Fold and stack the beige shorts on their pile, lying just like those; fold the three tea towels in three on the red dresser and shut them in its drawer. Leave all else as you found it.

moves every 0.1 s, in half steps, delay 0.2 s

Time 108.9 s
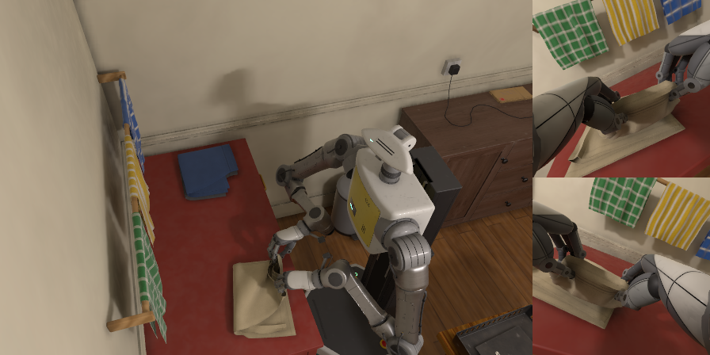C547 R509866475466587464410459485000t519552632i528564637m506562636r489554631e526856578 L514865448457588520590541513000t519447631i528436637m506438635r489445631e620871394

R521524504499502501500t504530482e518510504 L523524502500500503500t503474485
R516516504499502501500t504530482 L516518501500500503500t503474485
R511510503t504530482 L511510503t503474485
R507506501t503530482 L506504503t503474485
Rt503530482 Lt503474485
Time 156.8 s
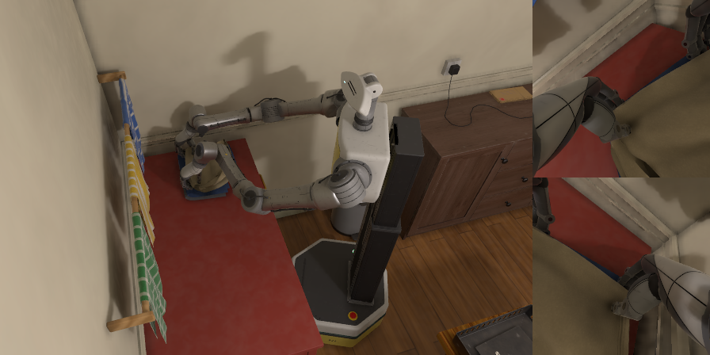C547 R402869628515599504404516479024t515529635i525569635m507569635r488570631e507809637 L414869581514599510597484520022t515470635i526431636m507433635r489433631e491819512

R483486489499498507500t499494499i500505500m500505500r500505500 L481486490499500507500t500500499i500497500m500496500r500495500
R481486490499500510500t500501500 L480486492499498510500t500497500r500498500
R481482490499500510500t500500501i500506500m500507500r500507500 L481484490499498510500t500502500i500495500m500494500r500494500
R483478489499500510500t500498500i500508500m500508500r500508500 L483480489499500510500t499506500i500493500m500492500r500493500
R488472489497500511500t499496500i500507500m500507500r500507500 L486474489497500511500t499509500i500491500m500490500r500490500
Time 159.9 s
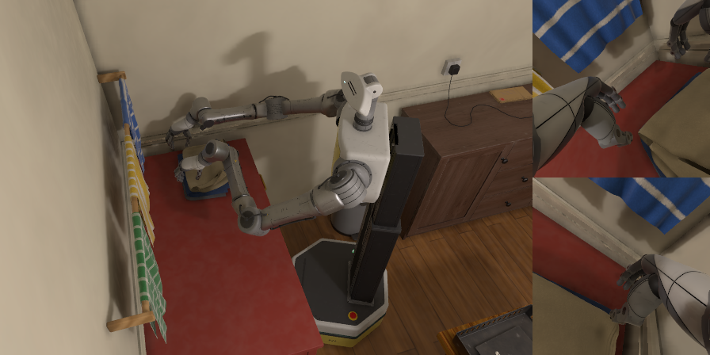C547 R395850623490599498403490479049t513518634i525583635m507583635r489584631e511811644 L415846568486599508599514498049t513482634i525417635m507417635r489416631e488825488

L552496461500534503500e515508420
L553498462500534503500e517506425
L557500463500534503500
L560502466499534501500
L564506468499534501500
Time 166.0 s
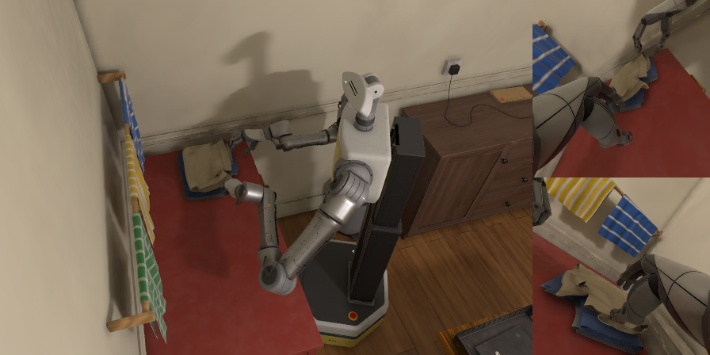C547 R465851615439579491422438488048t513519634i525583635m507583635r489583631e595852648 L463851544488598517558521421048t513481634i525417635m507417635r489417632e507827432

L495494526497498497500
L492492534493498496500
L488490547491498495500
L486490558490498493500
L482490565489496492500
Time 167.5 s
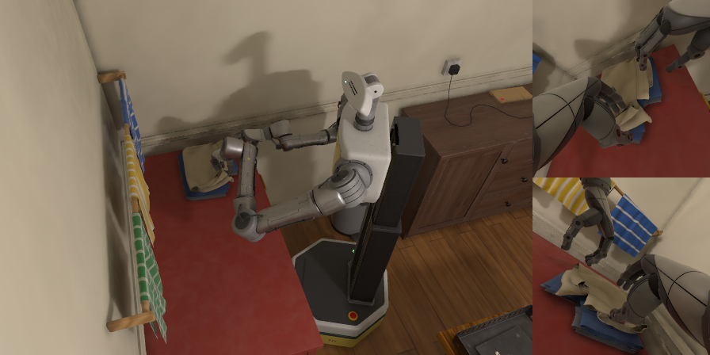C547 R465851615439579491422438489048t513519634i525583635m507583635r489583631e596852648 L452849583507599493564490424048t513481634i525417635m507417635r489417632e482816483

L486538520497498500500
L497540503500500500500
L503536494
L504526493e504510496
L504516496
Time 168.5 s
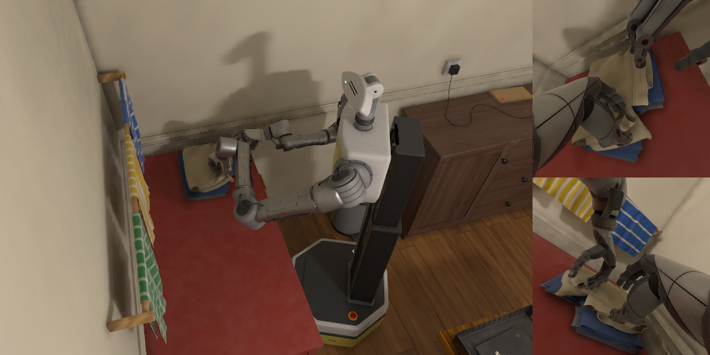C547 R465851615439579491422438489048t513519634i525583635m507583635r489583631e596852648 L447863592511599487565483426048t513481634i525417635m507417635r489417632e484817494

hold
L501498496
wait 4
L504498496
L506498494
L507498490
L510498487
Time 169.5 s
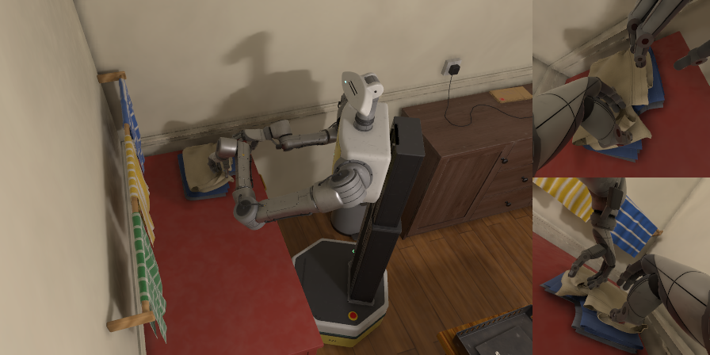C547 R465851615439579491422438489048t513519634i525583635m507583635r489583631e596852648 L448863592511599487565483426048t513481634i525417635m507417635r489417632e484817494

L512498481
L515498478
L518498478
L519498477
L519498474
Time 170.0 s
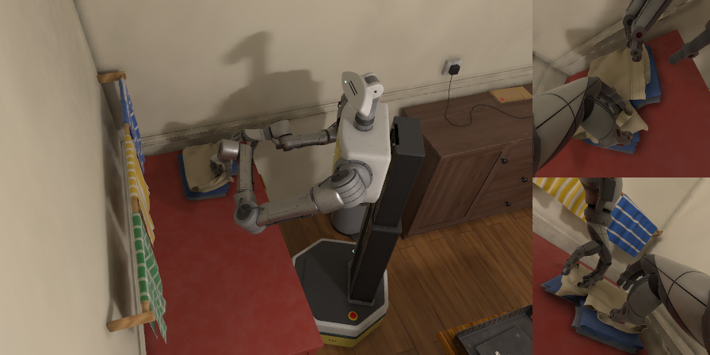C547 R465851615439579491422438489048t513519634i525583635m507583635r489583631e596852648 L450863588511599487565483426048t513481634i525417635m507417635r489417632e484818490

L519498474
L519498474
L519498474
L518496476
L518496476
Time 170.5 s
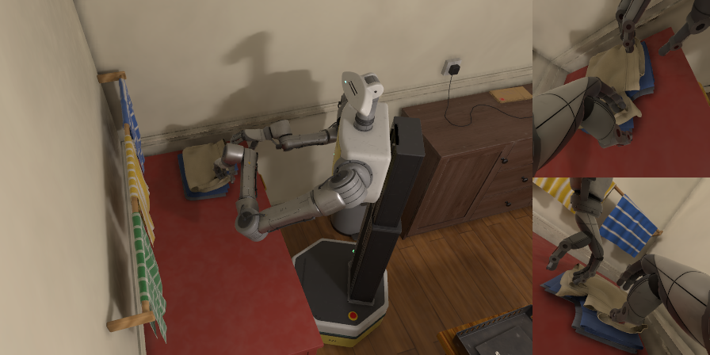C547 R465851615439579491422438489048t513519634i525583635m507583635r489583631e596852648 L455863582511599487565483426048t513481634i525417635m507417635r489417632e485821483

L519494477
L519490477
L516486477
L516484477501500501500t500498500i500502500m500502500r500502500
L516484477507504507500t500496500m500501500
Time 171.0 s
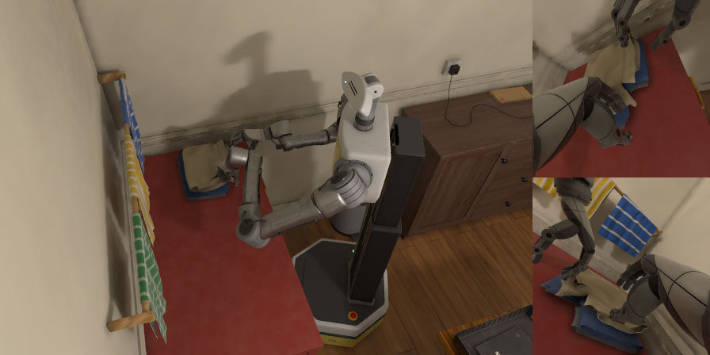C547 R465851615439579491422438489048t513519634i525583635m507583635r489583631e596852648 L460862576511599487565483426048t513481634i525417635m507417635r489417632e487823477

L516486477514506511500t501490498i499505499m500503499r500502500
L515488481516506512500t500499500i500501500m500501500
L512492484513504510500t500495499i500504500m500503500r500501500
L510494490509504505500t499504501i500499501m500501501r500501500
L506496494504502504500
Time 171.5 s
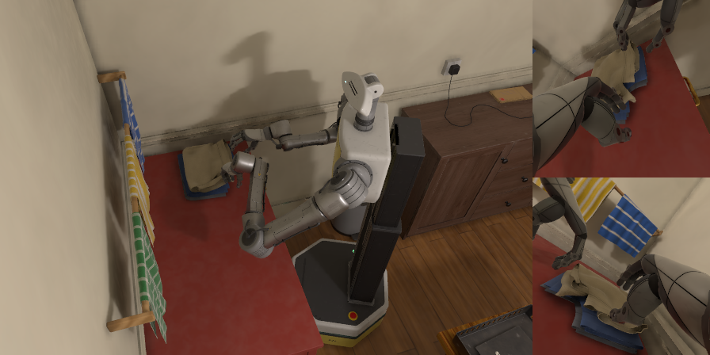C547 R465851615439579491422438488048t513519634i525583635m507583635r489583631e596852648 L463858571503600496563495423038t515475633i524421635m507419635r489419632e490825467

hold
L503498497t500501500
hold
hold
L501500496504502501500
L500500492507504504500t500501500i500499500m500499500r500499500
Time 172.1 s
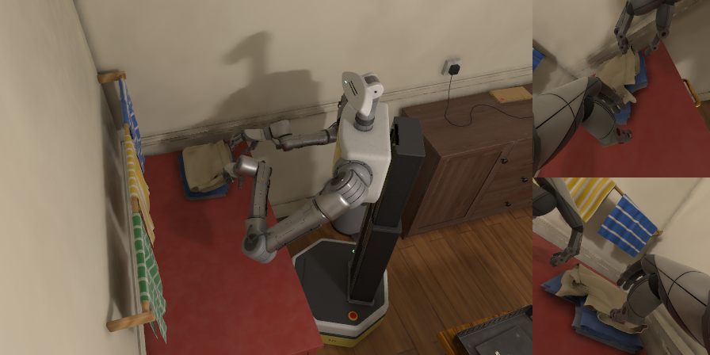C547 R465851615439579491422438489048t513519634i525583635m507583635r489583631e596852648 L464857570500600500562500422042t514478634i524420636m507420636r489419632e492827464

L497500486513506507500
L491500483517510508500
L488504480523512511500t500502500i500498500m500498500r500499500
L483504478527514515500t500501500i500499500m500499500e534510441
L483508478530514515500t500503500i500498500m500498500r500498500
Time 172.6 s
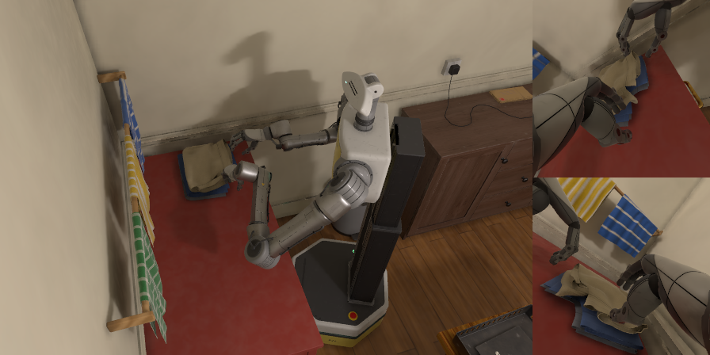C547 R465851615439579491422438489048t513519634i525583635m507583635r489583631e596852648 L463858568496600508558509419043t514479634i524420636m507419636r489419632e495829458

R501498499 L481510479530516515500t500501500i500499500r500499500
L480514483530516515500t500503500i500498500m500498500r500498500
L476514488530516515500t500501500i500499500r500499500
L473520491530516515500t500502500i500498500m500498500r500498500
L472522492530514515500m500499499
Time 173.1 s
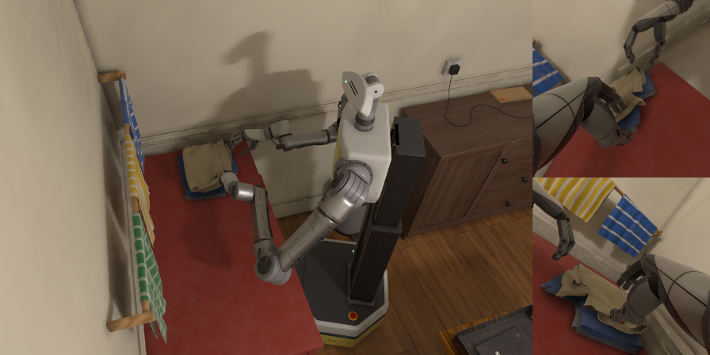C547 R465851615439579491422438488048t513519634i525583635m507583635r489583631e596852648 L457859564486593534543537418048t513481634i525417636m507417636r489417632e505832444

L476522493526512514500t500502500i500498500m500498500r500498500
L480518498520510511500m500499500
L486512500514506508500
L490508499510504504500
hold
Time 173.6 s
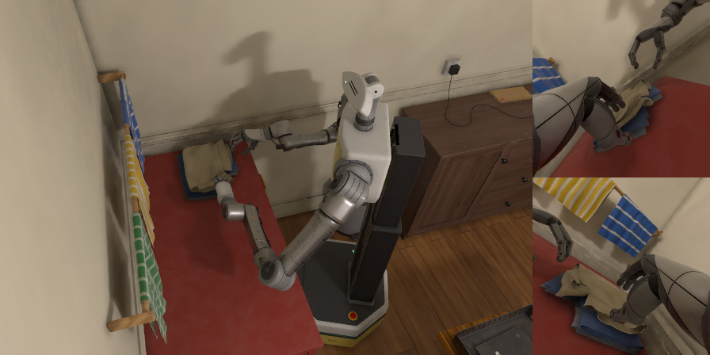C547 R465851615439579491422438488048t513519634i525583635m507583635r489583631e596852648 L450864564480580557526561425053t513483634i525415636m507415636r489414631e507831439

L500498500
hold
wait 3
L501500501
L503500503
hold
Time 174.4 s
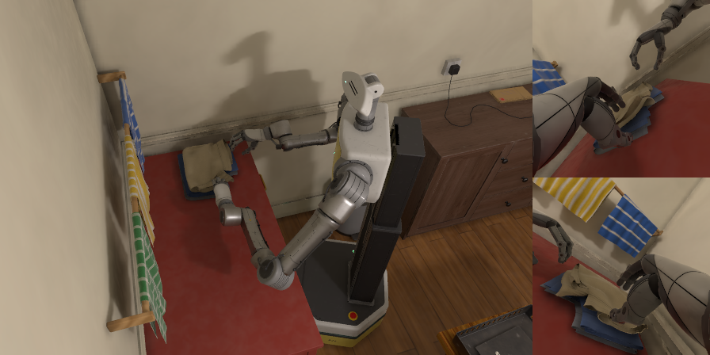C547 R465851615439579491422438488048t513519634i525583635m507583635r489583631e596852648 L448866564480577561524564427053t513484634i525415636m507415636r489414631e506830440

hold
hold
L503498503t500501500i500499500m500499500r500499500
L504498507
L507500513t500502500i500498500m500498500r500498500
L510500518
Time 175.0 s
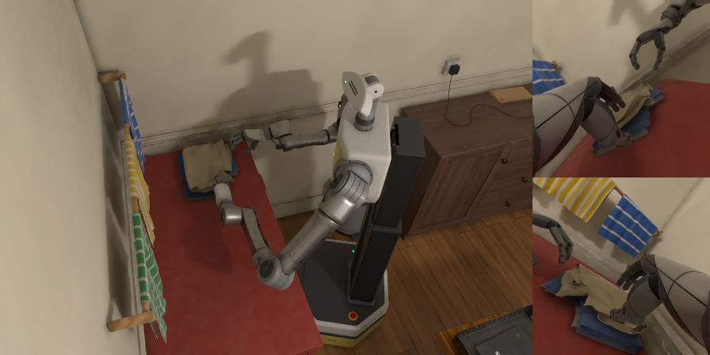C547 R465851615439579491422438488048t513519634i525583635m507583635r489583631e596852648 L449866564480577561524564427053t513484634i525415636m507414636r489414631e506831440

L512502525t499504500i500496500m500496500r500496500
L511502532t500501500i500499500m500499500r500499500
L508502535t499504500i500496500m500496500r500496500
L504500537
L498500537
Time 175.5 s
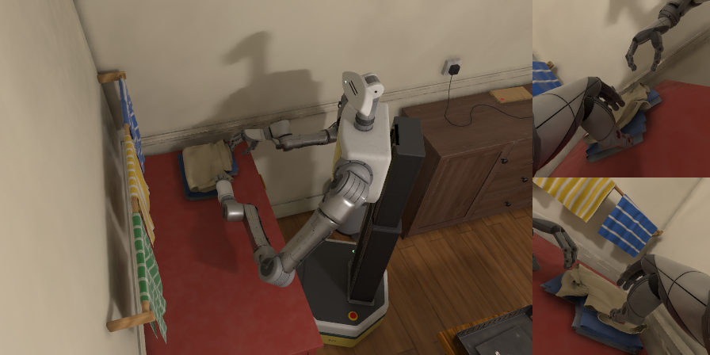C547 R465851615439579491422438488048t513519634i525583635m507583635r489583631e596852648 L450866570480577561524564427060t512487634i525411636m507411636r489411631e507835445

L494502538
L494500538
L492500537
L488502538
L485502536t500497500
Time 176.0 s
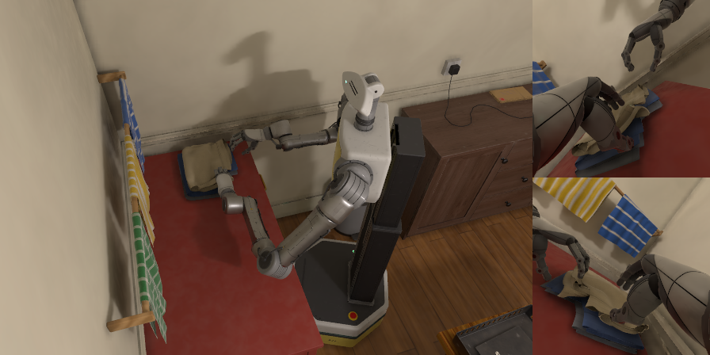C547 R465851615439579491422438488048t513519634i525583635m507583635r489583631e596852648 L450867580480577561524564427067t512492634i525409636m507408636r489408631e505837455

L486502529
L489500523t501496501
L492500514
L496500510t500498501m500502500r500502500
Lt500500499i500499500m500501500
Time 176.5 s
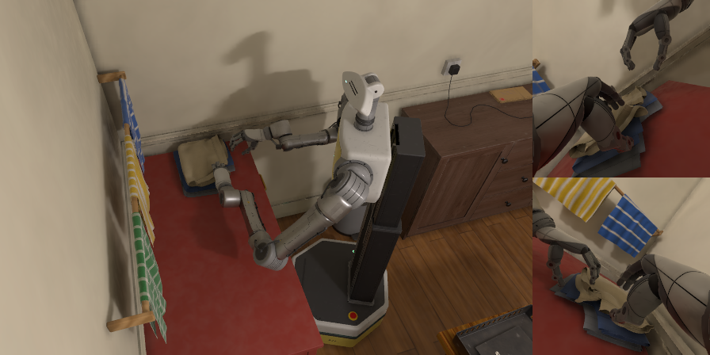C547 R465851615439579491422438489048t513519634i525583635m507583635r489583631e596852648 L446867589480577561524564427066t512491634i525408636m507408636r489408631e502837463

L500502500t500492499i500503499m500502499r500505500
Lt500492500i500503500
L500502497t500492500i500503500m500501500
L501502499t500494500m500501500
L503502497t500493499i500503499m500503500r500503500
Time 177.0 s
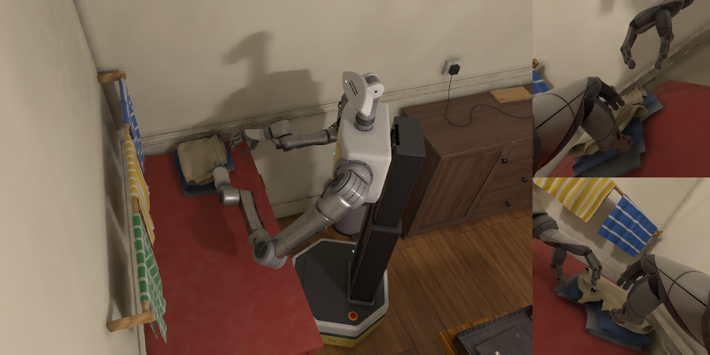C547 R465851615439579491422438488048t513519634i525583635m507583635r489583631e596852648 L445867590480577560524564427062t512489634i525411635m507411635r489412631e501837464

Lt500493500i500504500m500504500r500504500
L501500499t500493500i500504500m500504500r500504500
L501500499t500493500i500503500m500504500r500504500
L501502499t500493500i500503500m500503500r500504500
L501502499t500493499i500503500m500503500
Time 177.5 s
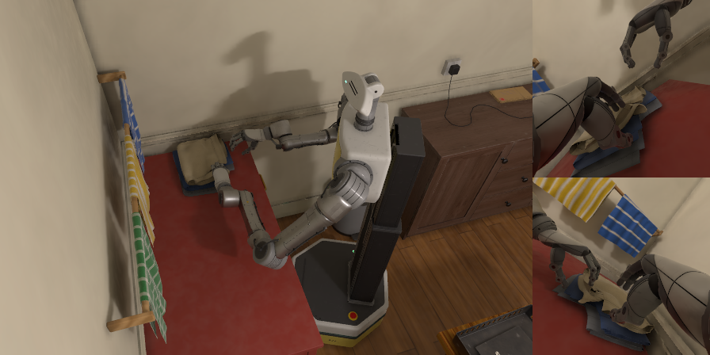C547 R465851615439579491422438488048t513519634i525583635m507583635r489583631e596852648 L445868589480577561524564427054t513484634i525415635m507414635r489416632e502837464

Lt500493499i500503500m500503500r500503500
L501500499t500493499i500503500m500503500r500503500
L503500497t500493500i500503500m500503500r500503500
L503500497t500493500
Lt500493500i500503500m500503500r500503500
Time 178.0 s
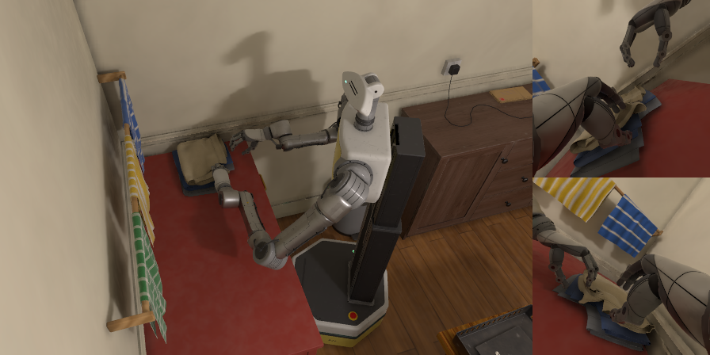C547 R465851615439579491422438488048t513519634i525583635m507583635r489583631e596852648 L445869589480577561524564427045t514480634i525419635m507419635r489421632e502837463

L501500499t500493499i500503500m500503500r500503500
L501500499t500494499
L501500499t500495499
L501500499t500495499
Lt500496499
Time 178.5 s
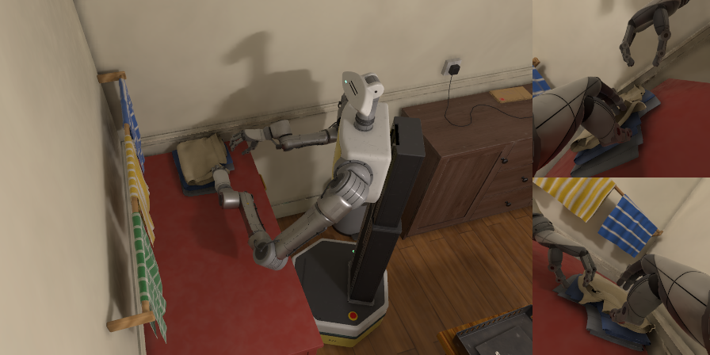C547 R465851615439579491422438488048t513519634i525583635m507583635r489583631e596852648 L445869588480577561524564427036t514476634i525424635m507423635r489426631e502837463

L503500497t500496499
Lt500497500
L503500497t500497500
Lt500498500
L501498499t499498500
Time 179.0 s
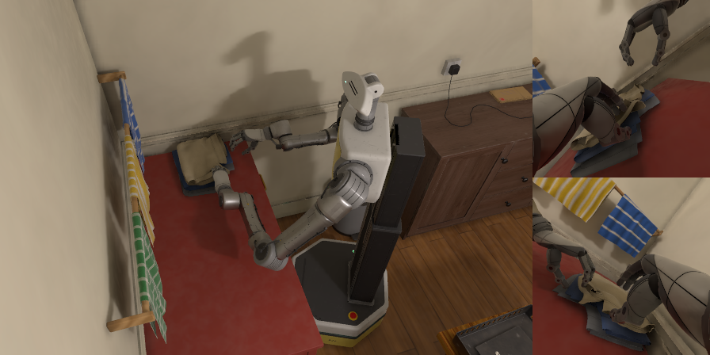C547 R465851615439579491422438488048t513519634i525583635m507583635r489583631e596852648 L445870587480577561524564427033t515473633i524424635m507424635r489426631e502837462

Lt499499500
Lt499499500
Lt499499499
Lt499499499
Lt499499500
Lt499499500
Lt499499500
Lt499499500
Lt499499500
Lt499499500
Lt499499500
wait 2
Lt499499499
Lt499499499
Lt499499500
Lt499499500
Lt499499500
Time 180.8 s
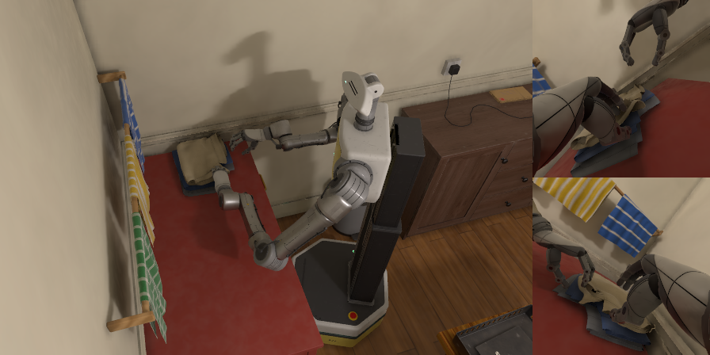C547 R465851615439579491422438489048t513519634i525583635m507583635r489583631e596852648 L445870587480577561524564427032t515472633i524424635m507424635r489426631e502837462

Lt499499500
Lt499499500
Lt499499500
Lt499499500
hold
Lt499499499
Lt499499499
Lt499499500
Lt499499500
Lt499499500
Lt499499500
Lt499499500
Lt499499500
Lt499499500
Lt499499499
Lt499499499
Lt499499500
Lt499499500
Lt499499500
Lt499499500
Lt499499500
Lt499499500
Lt499499500
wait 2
Lt499499499
Lt499499499
Lt499499500
Lt499499500
Lt499499500
Lt499499500
Lt499499500
Lt499499500
Lt499499500
Lt499499500
Lt499499499
Lt499499499
Lt499499499
Lt499499500
Lt499499500
Lt499499500
Lt499499500
Lt499499500
Lt499499500
Lt499499500
Lt499499500
Lt499499500
Lt499499500
Lt499499500
hold
Lt499499499
Lt499499499
Lt499499500
Lt499499500
Lt499499500
Lt499499500
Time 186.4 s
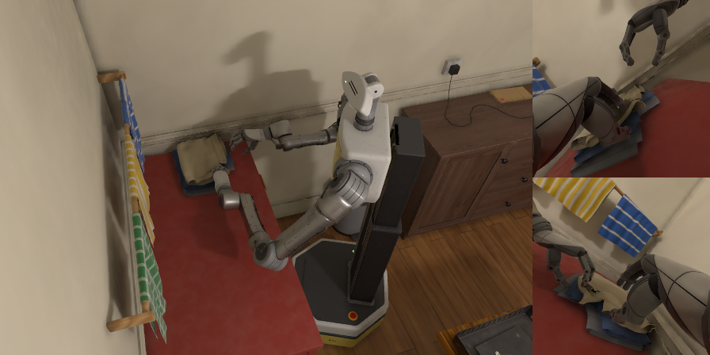C547 R465851615439579491422438488048t513519634i525583635m507583635r489583631e596852648 L445870587480577561524564427032t515472634i524424635m507424635r489426631e502837462

Lt499499500
Lt499499500
Lt499499500
Lt499499500
Lt499499499
Lt499499499
Lt499499499
Lt499499500
Lt499499500
Lt499499500
Lt499499500
Lt499499500
Lt499499500
Lt499499500
Lt499499500
Lt499499500
Lt499499500
Lt499499500
Lt499499500
Lt499499499
Lt499499499
Lt499499499
Lt499499500
Lt499499500
Lt499499500
Lt499499500
Lt499499500
Lt499499500
Lt499499500
Lt499499500
Lt499499500
Lt499499500
Lt499499500
Lt499499500
Lt499499499
Lt499499499
Lt499499499
Lt499499500
Lt499499500
Lt499499500
Lt499499500
Lt499499500
Lt499499500
Lt499499500
Lt499499500
Lt499499500
Lt499499500
Lt499499500
hold
Lt499499499
Lt499499499
Lt499499500
Lt499499500
Lt499499500
Lt499499500
Lt499499500
Lt499499500
Lt499499500
Lt499499500
Lt499499499
Lt499499499
Lt499499499
Lt499499500
Lt499499500
Lt499499500
L503498497t499499500
L504496493t499499500
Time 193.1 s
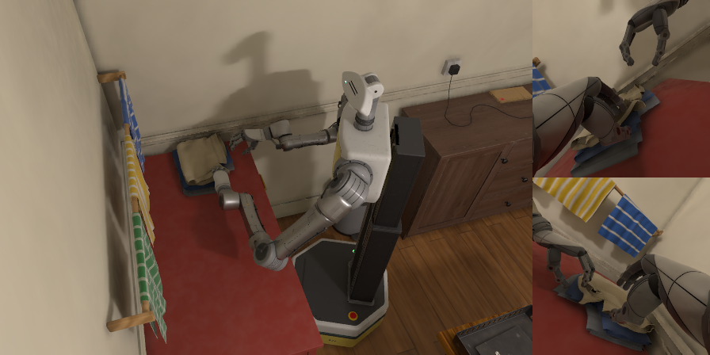C547 R465851615439579491422438488048t513519634i525583635m507583635r489583631e596852648 L445870587480577561524564427032t515472633i524424635m507424635r489426631e502837462

L505492486t500496500i500504500m500503500
L507488481t500495499i500504499m500504500
L505482477496500499500t500498500i500502500m500502500r500499500
L505476474489500497500t499502500i500499500
L499466475480500495500t498509501i500494500m500494500r500495500
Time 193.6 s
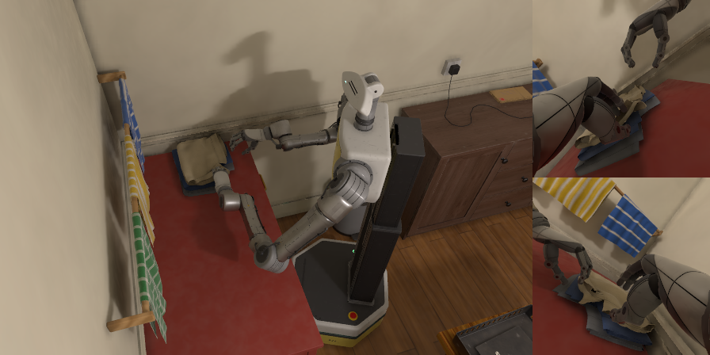C547 R465851615439579491422438489048t513519634i525583635m507583635r489583631e596852648 L446868584480577561524564427025t516468633i524428635m507427635r489426631e503837459

L494460475473502491500t499505501i500498500m500498500r500499500
L487466482467502488500t499505501i500497501m500497501r500498500
L483478489466500489500t500499500i500499500m500500501r500502500
L479490499466500489500t500499500i501500500r500502500
L475496506466500489500t501493499i500504499m500502499r500505500
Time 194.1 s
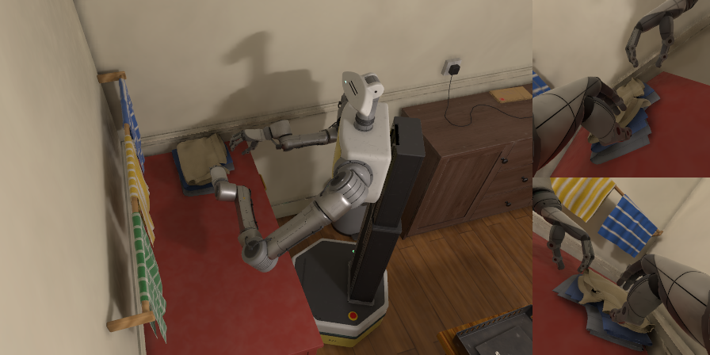C547 R465851615439579491422438488048t513519634i525583635m507583635r489583631e596852648 L445861578486590542528544415036t514475634i525423636m507423635r489423632e492823454

L469502512466500489500t500499500i500500501m500502499r500501500
L469504515466500489500t500498500i500503500m500505499r500503500
L471506516466500489500t500498500i500504500m500504500r500505500
L475508515466500489500i500506500m500504501
L482512510472500492500t501497500i500505500m500504500r500505500
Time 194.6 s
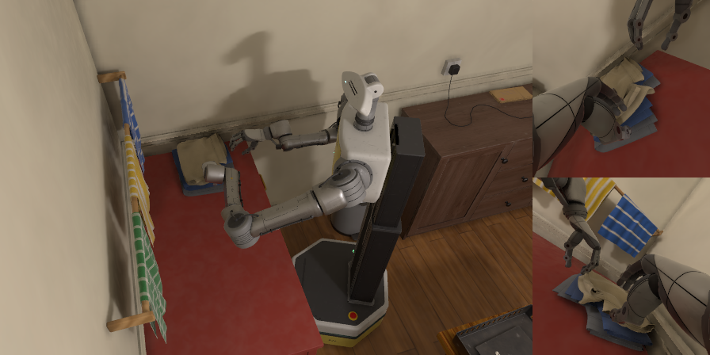C547 R465851615439579491422438489048t513519634i525583635m507583635r489583631e596852648 L437862579496599512531512406030t515472634i525425636m507426635r489427632e477802466

L489516509482500496500t500497500i500505500m500505500
L496520504491500497500i500504500m500505500
L499520501t500497500i500503500
L500518497i500502499m500501499
L501512499t501489497i499507498m500503499
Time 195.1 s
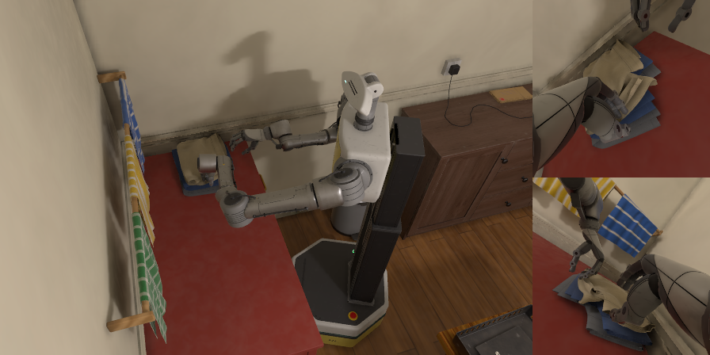C547 R465851615439579491422438489048t513519634i525583635m507583635r489583631e596852648 L433867581503600493531493405018t516467634i525433636m507433635r489433632e473794481

L503504500t500500501i500500501m500500501
L503500500t500498499i500501500m500500501r500502500
Lt499504502i501496501r499500500
Li500498500
Lr500499500
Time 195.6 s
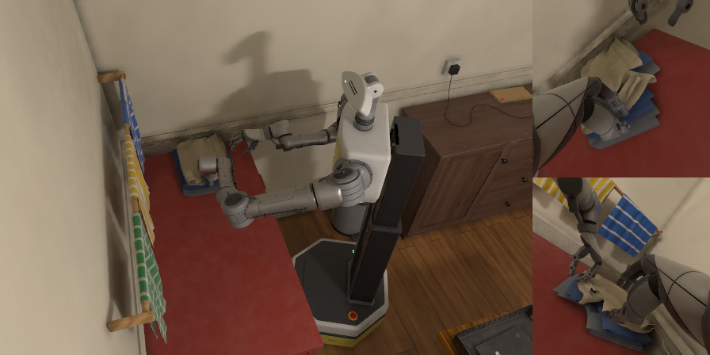C547 R465851615439579491422438489048t513519634i525583635m507583635r489583631e596852648 L433870582502600494531493405012t516463633i525436635m507435636r489434632e473796482

hold
L501498496
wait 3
L503500497t500499500i500501500r500501500
L503502497
L503504497
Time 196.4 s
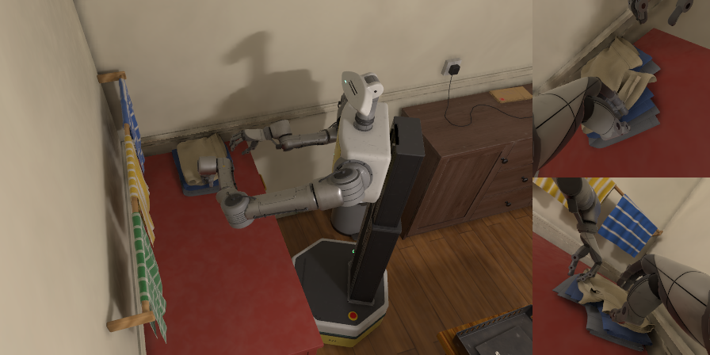C547 R465851615439579491422438489048t513519634i525583635m507583635r489583631e596852648 L433870581502600494531493405015t516465635i525434635m507435636r489433631e473796482

L501504499
L501506499
L501506496
L501506496
hold
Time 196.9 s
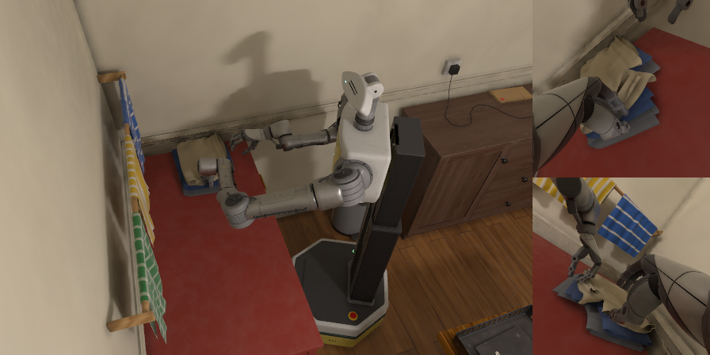C547 R466851615439579491422438489048t513519634i525583635m507583635r489583631e596852648 L433871581502600494531494405012t516464635i525436635m506435635r489434631e474797482

hold
L504506490m500499501
L507506487i501498501
L508504486
L510504484
L510504484
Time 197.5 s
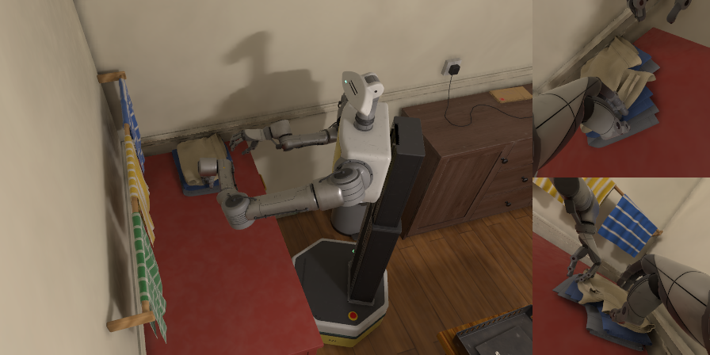C547 R465851615439579491422438489048t513519634i525583635m507583635r489583631e596852648 L433871581502600494531494405013t516464635i525435635m506435635r489434631e474797481

L510506484
L510506484
L510504484i500502499
L507496487e498492490
L507496487
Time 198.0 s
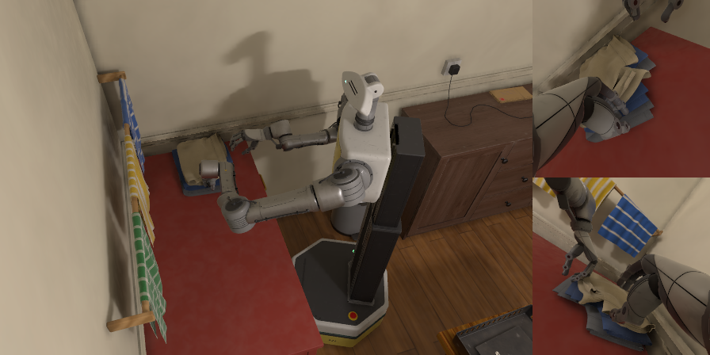C547 R465851615439579491422438489048t513519634i525583635m507583635r489583631e596852648 L435872577502600494531494405014t516464635i525434636m506435636r489434631e474798478

hold
hold
hold
hold
R497500503500502497500t500498500i500501500m500502500r500502500 L500486497501500501500t500499499m500501499r500501500
R492502509500502494500 L496472493506498503500t501497500i499501501m500503500r500502500
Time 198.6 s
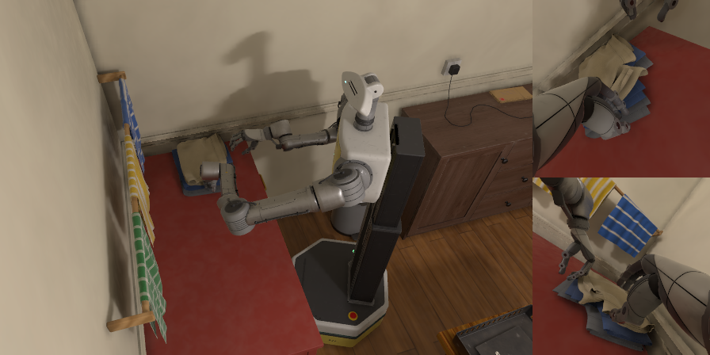C547 R465851615439579491422438489048t513519634i525583635m507583635r489583631e596852648 L436872575502600494531493405013t516464635i525436635m506435636r489434631e474797475

R483506514501502493500t499495500i500505500m500506500r500506500 L486458489510498504500t500498499i499500500m500501499r500503500
R478508520503504489500t500498500i500501500m500501500r500502500 L476450485514498505500t501491498i499504499m500502499r500504500
R475510520503504489500t499496500i500504500m500504500r500504500 L462454491516498504500t500499500i500503500m500502500r500501500
R478512520501502490500t500499500i500501500m500501500r500501500 L450468497516498504500t500498501i500504501m500504501r500503500
R481514517500502492500t499496500i500505500m500505500r500504500 L439476508514498505500t500500501i500504500r500505500
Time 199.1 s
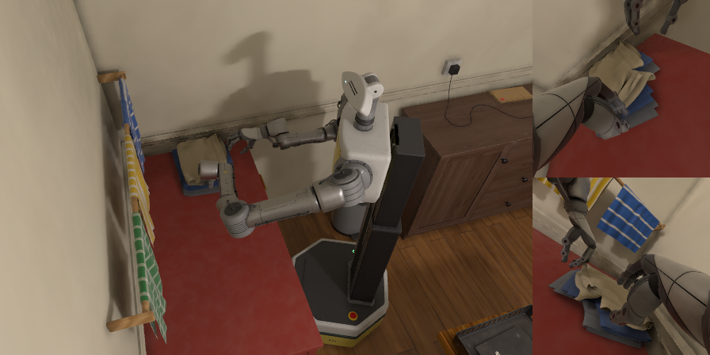C547 R462853618444582493418443490055t513515634i525587635m507587635r489587631e591850651 L433864574499600500532501405008t517460634i524437635m506437635r489437632e474794470

R485512513501502493500t500499500i500501500m500501500r500501500 L435484516511498505500t500497501i500506500m500505500
R489510509t499496500i500504500m500504500r500504500 L447488515510498504500t501495500i500505500m500505500r500505500
R494504503500502497500t499494500i500506500m500506500r500506500 L463494509506498503500t500496499i500503499m500502499
R499500499t499493500r500506500 L483496503503498503500t502482493i498511495m500506497
Ri500504500r500504500 Lt503473488i497516493m499508496
